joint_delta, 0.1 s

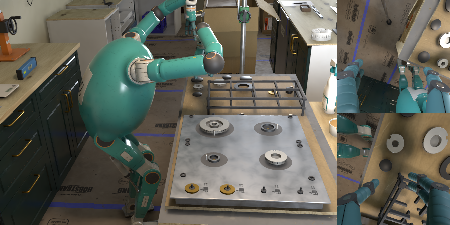R joints 115 67 -57 123 110 -102 79, 391 -135 129, -1 -1 -100, 99 12 -1, 63, tips 0 -41 146, 12 39 147, -12 39 147. L joints 121 78 -54 104 -66 115 -29, 446 242 231, 0 1 -100, 0 -100 -1, 126, tips 0 75 145, 12 -74 147, -12 -74 147. Torso joints 386. Base. Camera -194 -1904 868, 19 87 -45, 97 -24 -5

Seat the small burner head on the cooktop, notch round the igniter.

R497420465493450532542501t500500500i500500500m500501500 L500500500500500499500500 B500500500
